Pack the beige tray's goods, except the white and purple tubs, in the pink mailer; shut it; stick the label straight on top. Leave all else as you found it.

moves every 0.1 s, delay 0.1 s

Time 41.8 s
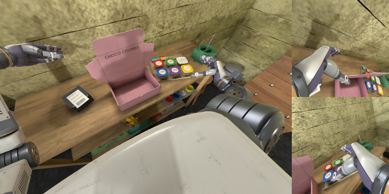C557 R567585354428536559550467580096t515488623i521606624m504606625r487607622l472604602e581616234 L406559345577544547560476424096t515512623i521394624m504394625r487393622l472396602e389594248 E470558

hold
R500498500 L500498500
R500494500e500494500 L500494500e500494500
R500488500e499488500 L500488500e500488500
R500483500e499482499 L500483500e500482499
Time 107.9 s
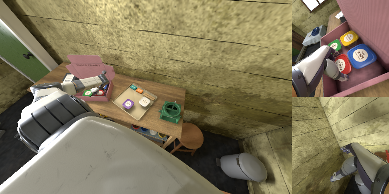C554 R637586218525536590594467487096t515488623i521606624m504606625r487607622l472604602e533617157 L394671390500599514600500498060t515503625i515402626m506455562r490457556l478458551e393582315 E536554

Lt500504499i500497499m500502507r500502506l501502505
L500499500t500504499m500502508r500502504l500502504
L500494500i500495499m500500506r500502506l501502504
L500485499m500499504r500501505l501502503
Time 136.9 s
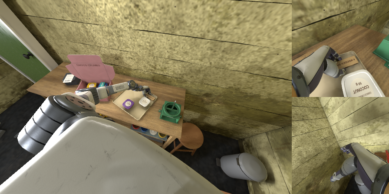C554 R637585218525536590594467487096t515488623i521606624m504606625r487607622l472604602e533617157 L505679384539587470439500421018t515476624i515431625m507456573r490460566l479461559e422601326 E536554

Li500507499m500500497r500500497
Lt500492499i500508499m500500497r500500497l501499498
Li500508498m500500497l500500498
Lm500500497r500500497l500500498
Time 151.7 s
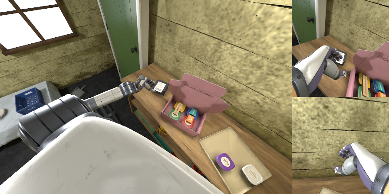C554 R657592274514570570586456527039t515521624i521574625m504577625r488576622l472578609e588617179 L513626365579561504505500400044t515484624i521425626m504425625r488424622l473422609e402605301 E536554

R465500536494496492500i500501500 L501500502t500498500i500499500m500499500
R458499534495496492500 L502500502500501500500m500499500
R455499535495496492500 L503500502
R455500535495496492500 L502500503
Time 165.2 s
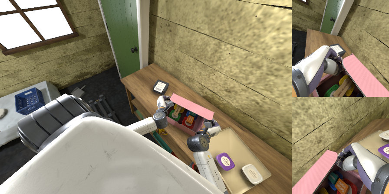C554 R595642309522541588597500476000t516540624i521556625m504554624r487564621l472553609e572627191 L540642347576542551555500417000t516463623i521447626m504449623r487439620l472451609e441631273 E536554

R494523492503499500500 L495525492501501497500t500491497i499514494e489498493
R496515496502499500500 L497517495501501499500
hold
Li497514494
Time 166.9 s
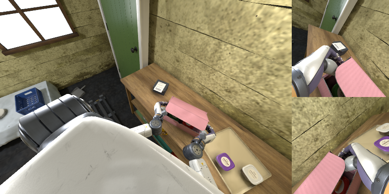C554 R593651304521537590597500477007t515536624i521559625m504558623r487568621l472557609e570627187 L537650344578537551555500416000t515465624i520450625m504450623r487439620l472451609e437630270 E536554

R500500501500500500500t501470498i500523499m500520501r500516501l500519500
Rt501476498i500514500r500506500l501512499
Rt500486498i500502501m500507501r500496500l500506499
Rt499503501
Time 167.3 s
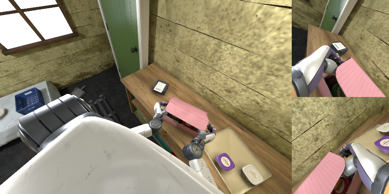C554 R593651305521537590597500477061t516504623i521582625m504579625r487585622l472580610e570627187 L538650344578537551555500416000t515465624i520450625m504450623r487439620l472451609e437630270 E536554

Rt500510501l500502500
Rt500511502
hold
hold
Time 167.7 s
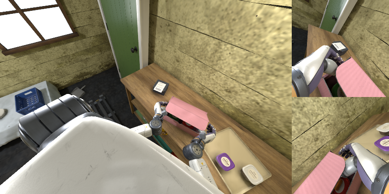C554 R593651305521537590597500477054t515512624i521580626m504581625r487581622l472583609e570627187 L538650344578537551555500416000t515465624i520450625m504450623r487439620l472451609e437630270 E536554

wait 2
R501500500
hold
R500500498
R499499495
R496498490
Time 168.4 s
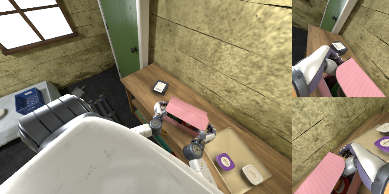C554 R593650304521537590597500477052t515513625i521580626m504581625r487581622l472583609e570627187 L538650344578537551555500416000t515465624i520450625m504450623r487439620l472451609e437630270 E536554

R493497485
R494496480
R498493476 Lt500490497
R507489473e512487474
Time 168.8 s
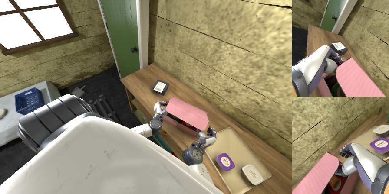C554 R590649297521538590597500477052t515513625i521580626m504581625r487581622l472583609e570625178 L538650344578537551555500416000t515465624i520450625m504450623r487439620l472451609e437630270 E536554

R516486471500499500500e520482471
R518482477498497499500e523481475
R513477486495494497500e525481481
R501472500491489494500e525485493
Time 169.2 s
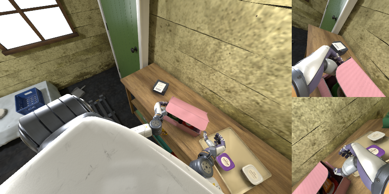C554 R596642286519539590598498480052t515513625i521580626m504581625r487581622l472583609e579617168 L537650344578537551555500416000t515465624i520450625m504450623r487439620l472451609e437630270 E536554

R490469513489486492500e525491506
R482467522487483491500e524495518
R478466526485482490500e524498527
R476467528485481490500e523499534
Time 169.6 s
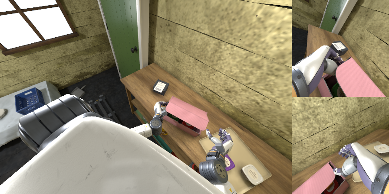C554 R590629292505553585599485503052t515513625i521580626m504581625r487581622l472583609e590614174 L538650344578537551555500416000t515465624i520450625m504450623r487439620l472451609e437630270 E536554

R476470528485481490500e522499539
R476476528485481490500e520499543
R476483528485481490500e517498546
R476491528485481490500e513497546
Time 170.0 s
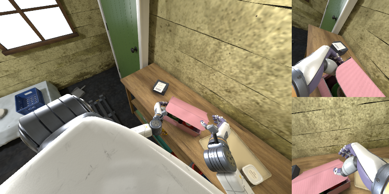C554 R581619302494569573592476530052t515513625i521580626m504581625r487581622l472583609e596614187 L538650344578537551555500416000t515465624i520450625m504450623r487439620l472451609e437630270 E536554

R476498528485481490500e510496546
R475502528485481490500e508494547
R475503528485481490500e506492548
R477505527487483491500e502492544
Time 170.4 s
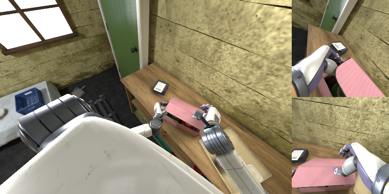C554 R568618314488586550573474563052t515513625i521580626m504581625r487581622l472583609e601612212 L538650344578537551555500416000t515465624i520450625m504450623r487439620l472451609e437630270 E536554

R479509524488485492500e500492539
R484514518490488494500
R490519512494492496500 Lt499490497i499515493
R495521506497496498500
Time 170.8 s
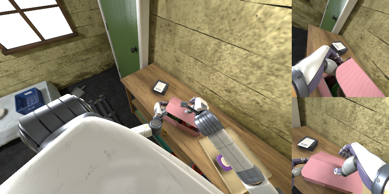C554 R561623322489594533556479580052t515513625i521580626m504581625r487581622l472583609e601609224 L538650344578537551555500416000t515466624i520450625m504450623r487439620l472451609e438630270 E536554

R498520502 Li498514494
R500515500 Li495511495
R500509499
R500504500 Li496513494
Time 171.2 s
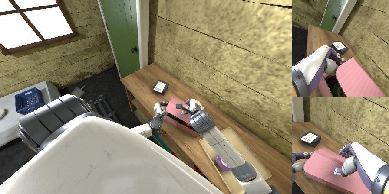C554 R560630324490595531554479581052t515513625i521580626m504581625r487581622l472583609e599611223 L538650344578537551555500416001t516466624i522450625m504450623r487439620l472451609e437630270 E536554

hold
hold
hold
Li493511495
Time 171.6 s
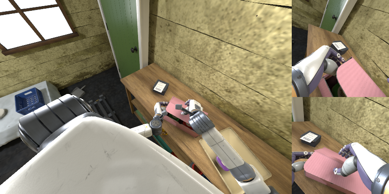C554 R559631324490594531554479581052t515513625i521580626m504581625r487581622l472583609e599611222 L538651343578538551555500416001t517467624i526452625m504450623r487439620l472451609e437630270 E536554

Lt499495499i496505498
Lt500501500i502500500
Lt501503500i504499500m500497500r500497500l500497500
Lt500505500i503497500m500495500r500495500l500495500
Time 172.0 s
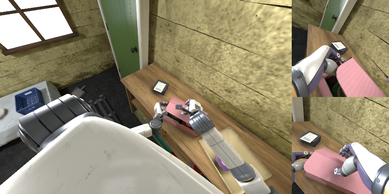C554 R559630324489594531554479581052t515513625i521580626m504581625r487581622l472583609e599611223 L538650344578537551555500416003t517468624i526450626m504450623r487439620l472451609e437630270 E536554

Lt499513500i503480500m500489501r500490501l499479501
Lt499517500i498471497m500478502r500486501l500475500
Lt499510500i497480499m500481502
Lt499502500i495491500m500487501r500495500l501490499
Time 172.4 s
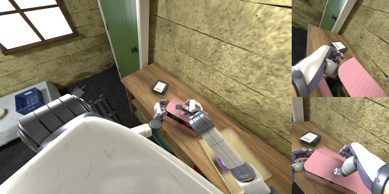C554 R559630324489594531554479581052t515513625i521580626m504581625r487581622l472583609e599611223 L538650343578537550554500416041t516483624i526425624m504430625r487425621l472426610e437630270 E536554

Li496500501l501496499
hold
Li498501500
hold
L498500498
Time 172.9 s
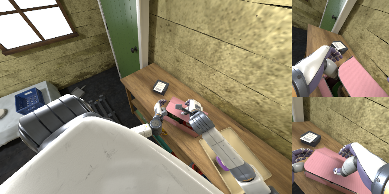C554 R559630324489594531554479581052t515513625i521580626m504581625r487581622l472583609e599611223 L538650343578537550554500416042t515482624i522425625m504425625r487424621l473422609e437630270 E536554

Rt500500499 L495499496
L491498491
L488496486
L482494486
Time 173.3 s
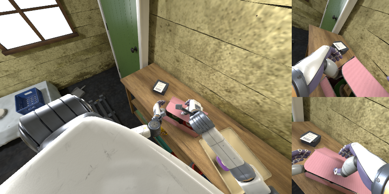C554 R559630324489594531554479581052t515513624i521580626m504581625r487581622l472583609e599611223 L535650341578537550554500416042t515481624i521425625m504425625r487424621l473422609e435629269 E536554

L476491490
Rt500500501 L470489500e469489501
R500500500 L466487510500501501500e465486510
L475487522499505504500
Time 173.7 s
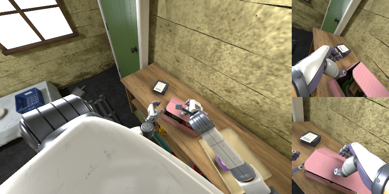C554 R559630324489594531554479581052t515514624i521580626m504581625r487581622l472583609e599611223 L522645339578538550554501416042t515482624i521425625m504425625r487424621l473422609e421625268 E536554

L489490531498509507500
L508494541498512511500e494492553
L524499547498515514500e507491567
L533501550497518516500e516487574
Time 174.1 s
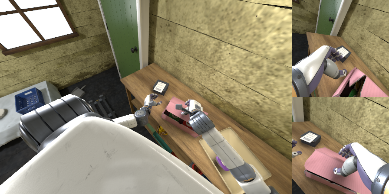C554 R560630324490594531554479581052t515514625i521580626m504581625r487581622l472583609e599611223 L523643352579548538541504409042t515481624i521425625m504425625r487424621l473422609e417622281 E536554

L535502551496519517500e521481574
L536502551496519518500e527475572
Rt499500499 L536502551497519517500e533471567
L537502550497518517500e538468561
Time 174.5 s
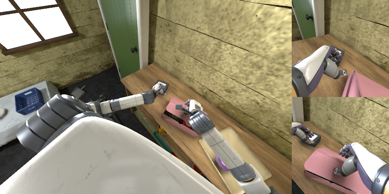C554 R560631324490594531554479581052t515513625i521580626m504581625r487581622l472583609e599611223 L539645375570570512510506401042t515481624i521425625m504425625r487424621l473422609e429611318 E536554

L537502550497518517500
L538502541497517515500
L539504528497514513500
Rt500500501 L540506509498510509500
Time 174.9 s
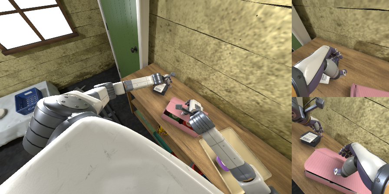C554 R560630324490594531554479581052t515513624i521580626m504581625r487581622l472583609e599611222 L554646392554584493485502401042t515481624i521425625m504425625r487424621l473422609e449599336 E536554

L540508492500505505500
L540510478500502503500e536505494
L539511472e533507491
L537510472e530508488
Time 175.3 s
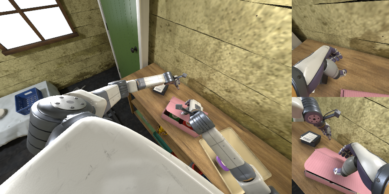C554 R560630324490594531554479581052t515513625i521580626m504581625r487581622l472583609e599611223 L571650385549587490480500402042t515481624i521425625m504425625r487424621l473422609e465600335 E536554

L533510474e528508487
L525507480e522506490
L517505486e514504493
L509502493
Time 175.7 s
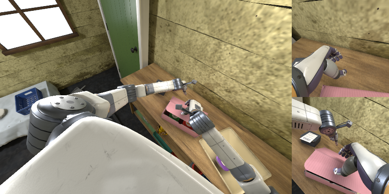C554 R559631324489594531554479581052t515513625i521580626m504581625r487581622l472583609e599611223 L581653377549587490480500402042t515481624i521425625m504425625r487424621l473422609e473602332 E536554

Rt500500499
hold
hold
L500505498t500503500i500497500m500497500r500498500l500498500
L500512496500501500500t500509500i500491500m500490500r500491500l501494501
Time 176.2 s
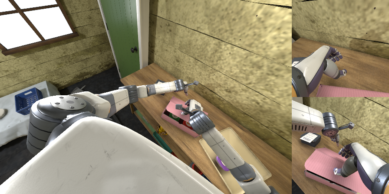C554 R560630324490594531554479581052t515513624i521580626m504581625r487581622l472583609e599611223 L583653376549587490480500402042t515481624i521425625m504425625r487424621l473422609e475602331 E536554

L501520495
R500501500 L500525496500501500500
R500504499 L499527497l499497499
R499508497500501500500t500500501 L499524497
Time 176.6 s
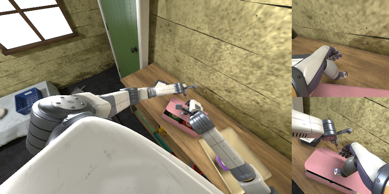C554 R559631324489594531554479581052t515514624i521580626m504581625r487581622l472583609e599611222 L583662374549587489479500402059t515490624i521416625m504416625r487415621l473416610e477605327 E536554

R499512496 L497516495
R498515496501501499500 L495508493
R498517497502500498500 L495502494
R498516498504500497500t499499500e497504490 L496502495
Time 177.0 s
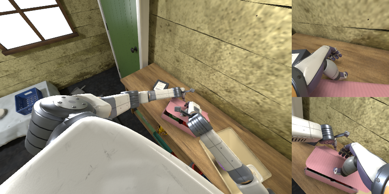C554 R559636322491594532555478580052t515514625i521580626m504581625r487581622l472583609e597614219 L582668372549587489479500402059t516490624i521416625m504415625r487415621l472414609e476607325 E536554

R499516499507500496500e497505488 Lt499502500
R500516500509500495500e495506487 Lt498504500
R501517501509500494500 Lt497505500
R502516502508500494500 Lt497506499
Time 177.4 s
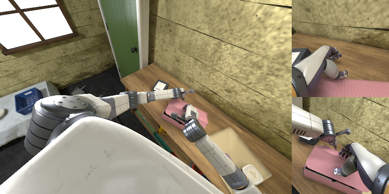C554 R559642322496591541553467578054t515512625i521580626m504581625r487581622l472583609e595616214 L581668371549587489479500402056t517487625i521416625m504415625r487415621l472414609e475608325 E536554

R502517503507500495500 Lt497507499
R503515504506501496500 Lt497508499
R503516504504501497500t500504500 Lt496509499
R503516503503500498500t500505499 Lt496510499
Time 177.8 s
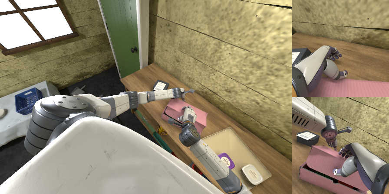C554 R560648323502587549551457574056t515510625i521580626m504581625r487581622l472583609e592618211 L581668371549587489479500402056t517487624i521416625m504415625r487415621l472414609e476608325 E536554

R502516502503500498500
R501515501503500498500t499507499 Lt496511499
R501513501t499507500e497502499 Lt495511499
R501510501t499505501i500499500r500497500l500497500e499501501 Lt495512499
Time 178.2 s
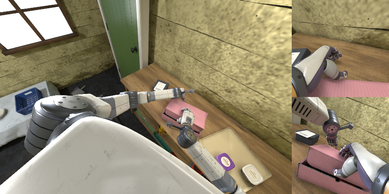C554 R560654323504586551550454573056t515510624i521580626m504581625r487581622l472583609e590620210 L581668371549587489479500402057t516488624i521416625m504415625r487415621l472414609e476608325 E536554

Rt500508500i500497499m500498499r500499500l500494500
Rt501511500i500496500
Ri500497500m500498500r500499500 Lt497511499
hold
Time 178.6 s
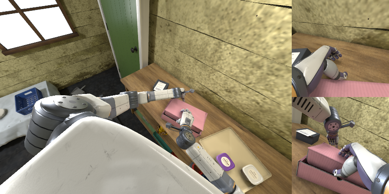C554 R560656323504586552550453573055t515509624i521577625m504580625r488580622l472577609e590620210 L581668371549587489479500402060t514490624i521416625m504415625r487415621l472414609e476608325 E536554

R502501502501501500500t500510499
hold
Rt500509500 Lt498510499
R501500502500500500500t500506500 Lt499501500i500508500m500507500r500507500l500509500
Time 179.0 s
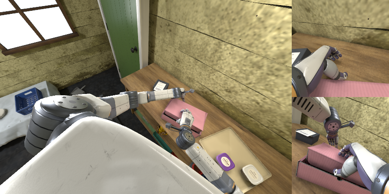C554 R560656323504585552550453573053t515510624i521576625m504580625r488580622l472577609e590620210 L581668371549587489479500402061t514491624i521416625m504415625r487415621l472414609e476608325 E536554

R500498499t500502500m500499500r500499500 Lt500493500i500513500m500512500r500512500l500514500
R498496495501499500500t500499500i500501500m500501500r500501500l500501500 Lt501492500i500512500m500512500r500512500l500513500
R495495491t500497500i500504500m500503500r500503500l500504500 L500500499t501490500i500510500m500511500r500511500l500506500
R493495489r500503500 L501495502t500490500i500504500m500504500r500505500l500504500
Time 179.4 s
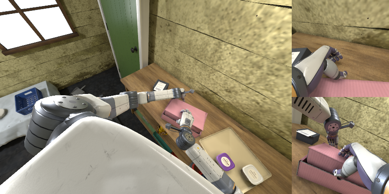C554 R559655321504585553549452573056t515507624i521577625m504581625r488581622l472577609e590620208 L581668371549587489479500402042t515485625i521429625m504427625r487427621l472427609e475608325 E536554

R492496488t500501500i500506500r500503500l500507500 L503486505t500490500i500503500m500504500r500504500e499493507
R491499487t500502500l500506500 L504475507t500498499i500502500m500501500e498489511
R493505489 L503462505t501493498i499506499m500504500e494488513
R494511491499500500500 L498454502501501500500t500496499i500501500m501500500e488489514
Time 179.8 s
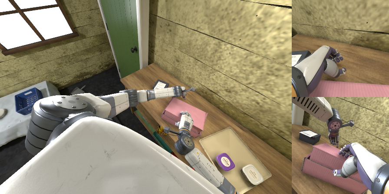C554 R555654316504585553549452573060t515508624i521583625m504584625r488584622l472586609e589621204 L582661372549587490479500402029t515476624i521433625m504432625r487432621l472430609e474604329 E536554

R496516493497500501500t500501500 L486457504506500500500t500490498i500503499m500501499e477492513
R497517495496500503500 L472467508512500500500t500501500i500499500m500501500
R497516497497500503500m499496500r500498500 L457478511517500501500t500497500i500502500m500503500
R498515498497500502500 L447485514521500501500t500502501i500499500m500499500
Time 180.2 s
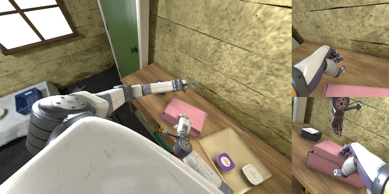C554 R554659314503586551549455574060t515509624i521583625m504586625r488586622l472586609e588621203 L576646375549587497479509403019t515469623i521436624m504433624r487432621l472430609e466603333 E536554

R498513499m499496499e500500502 L444489515523500501500t500496500i500502500m500499500
R499510499m500496499r500498500 L443490516524500501500t499504501i500497501
R500506500m500496499 L444491516524499502500m500500501e448497492
L443492515524499502500e450494490
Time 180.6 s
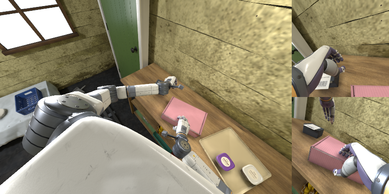C554 R553665313502587549550457575059t515509624i521583625m504584625r488584622l472586609e588621203 L553640382547584526479539410019t515469623i521436625m504433625r487432621l472430609e443604331 E536554

R500497500 L445494514524500501500i500499500e453495486
R501491500 L448500509524500501500e459498482
R502482501500500501500m501500501r500500499 L459517494523499502500e472509476
R506477502500499501500m500502501r500501500 L470533478523499502500e487518472
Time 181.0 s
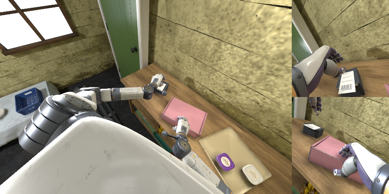C554 R554663313501587548550458575058t515509624i521583625m504581624r488583622l472586609e589621203 L528637388545569557478570432025t515473624i521433626m504433626r487432621l472430609e421603323 E536554

R517481506501498502500 L479545469522500501500e498524471
R529487511502498504500 L485547469520500501500e508523475
R535491514502497505500m500501500 L492545481514500501500e516521483
R537493515502496505500 L499537495507500500500
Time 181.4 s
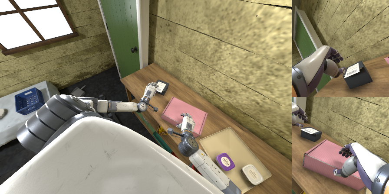C554 R562656317496587550550458576059t515509624i521583625m504583625r488584622l472586609e597616204 L519654378543550575477587456025t515473624i521433625m504433626r487432621l472430609e423612313 E536554

R538494516502496505500 L503529503503500500500
R539493516502496506500 L503520505
R538493515502496505500 L502510503
R538493514502497505500e520481505
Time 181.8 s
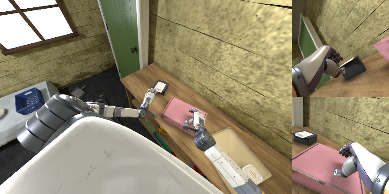C554 R577653323486585552548460578059t515509624i521583625m504584625r488584622l472586609e606608204 L519665378544546577478589460025t515473624i521433625m504433626r487432621l472430609e430616312 E536554

R538493515502497505500e519480507
R538494515502496505500e517480508 L499500501
R538494515502496505500e515481509
R536494515502497505500e514482510
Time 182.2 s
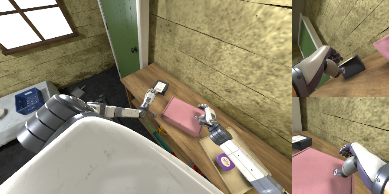C554 R593650330477582553547461579059t515509624i521583625m504584625r488584622l472586609e614600207 L520665379543546577478589460025t515473624i521433625m504433626r487432621l472430609e430616312 E536554

R531494512502497504500
R522496508502498503500
R512497504501499502500
hold
